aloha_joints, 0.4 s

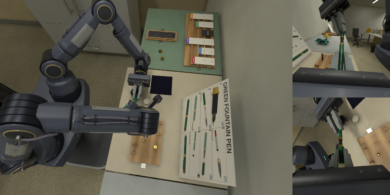R joints -41 51 -35 74 37 85 124, 458 44 224, -37 42 -83, 77 -37 -53, 13. L joints 27 52 3 97 57 84 29, 452 130 166, 0 -100 1, -100 0 0, 13. Torso joints 528. Base. Camera 575 -185 895, -9 40 -91, 99 14 -4
[0.476, 0.899, 0.058, 1.689, 1.001, 1.459, 0.512, 0.11, -0.713, 0.894, -0.607, 1.300, 0.649, 1.480, 2.164, 0.12, 0.528, 0.000, 0.000, 0.000]

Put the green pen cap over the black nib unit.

[0.476, 0.899, 0.058, 1.689, 1.001, 1.459, 0.512, 0.07, -0.725, 0.932, -0.590, 1.288, 0.669, 1.449, 2.179, 0.08, 0.528, 0.000, 0.000, 0.000]
